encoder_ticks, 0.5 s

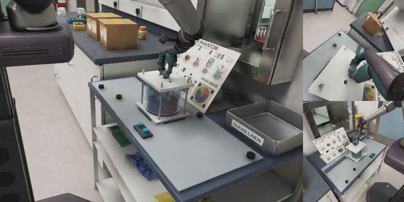R joints 46 76 57 89 -24 49 -92, 518 40 966, -1 5 -100, -9 99 5, 18, tips 15 31 125, 24 63 125, 6 65 126, -10 43 56, -22 42 51. Torso joints 852. Base. Camera 48 -814 1317, 39 81 -44, 91 -41 6
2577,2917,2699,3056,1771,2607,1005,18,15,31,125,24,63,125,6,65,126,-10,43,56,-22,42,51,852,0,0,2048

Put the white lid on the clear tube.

2577,2917,2698,3057,1770,2607,1005,34,15,22,125,24,71,125,6,72,126,-10,41,60,-21,40,55,852,0,0,2048
